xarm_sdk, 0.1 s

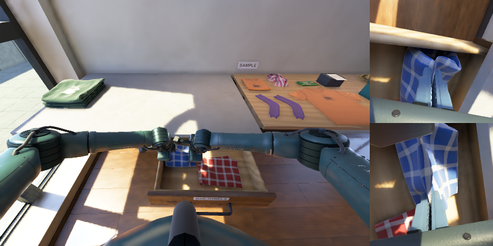R 524 -27 786, 40 18 -90, 92 -1 40, 4. L 529 79 787, 39 -4 -92, 92 0 39, 4. Base. Head 0 41. Camera 113 0 1341, 75 0 -66, 0 -100 0
right.set_servo_cartesian([523.8, -27.0, 785.9, 156.1, -9.7, 93.3])
right.set_gripper_position(27)
left.set_servo_cartesian([529.2, 79.3, 786.5, 156.8, 1.9, 89.1])
left.set_gripper_position(30)
base.move(0.0, 0.0, 0.0)
head.move(0.0, 41.4)

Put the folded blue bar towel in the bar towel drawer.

right.set_servo_cartesian([502.7, -26.9, 770.8, 155.6, -9.2, 93.4])
right.set_gripper_position(9)
left.set_servo_cartesian([509.2, 80.3, 772.5, 156.8, 1.8, 89.3])
left.set_gripper_position(2)
base.move(0.1, 0.2, 0.0)
